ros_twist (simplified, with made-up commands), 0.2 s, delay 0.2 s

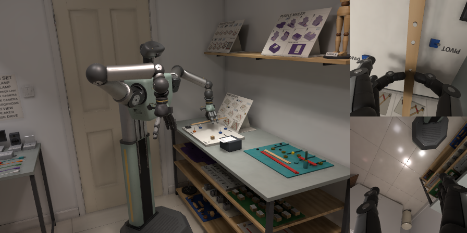R 379 -346 351, 0 -1 -100, 0 100 -1, 126, tips 0 -75 145, 23 74 147, 0 74 147, -23 74 147. L 158 678 95, 5 -4 -100, -84 54 -7, 15, tips 0 20 130, 23 -78 145, 0 -13 131, -23 -78 145. Base. Camera 1145 -1447 800, -51 81 -27, 85 52 -5

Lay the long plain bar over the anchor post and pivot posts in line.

right_twist: {linear: {x: 0.000, y: 0.000, z: 0.000}, angular: {x: 0.00, y: 0.00, z: 0.00}}
right_gripper: {position: 0.126}
right_thumb: {thumb_x: 0.000, thumb_y: 0.000, thumb_z: 0.000}
right_index: {index_x: 0.000, index_y: 0.000, index_z: 0.000}
right_middle: {middle_x: 0.000, middle_y: 0.000, middle_z: 0.000}
right_ring: {ring_x: 0.000, ring_y: 0.000, ring_z: 0.000}
left_twist: {linear: {x: -0.023, y: -0.002, z: -0.009}, angular: {x: -0.01, y: 0.01, z: -0.73}}
left_gripper: {position: 0.000}
left_thumb: {thumb_x: 0.000, thumb_y: 0.000, thumb_z: 0.000}
left_index: {index_x: 0.000, index_y: 0.000, index_z: 0.000}
left_middle: {middle_x: 0.000, middle_y: 0.000, middle_z: 0.000}
left_ring: {ring_x: 0.000, ring_y: 0.000, ring_z: 0.000}
cmd_vel: {linear: {x: 0.000, y: 0.000}, angular: {z: 0.00}}
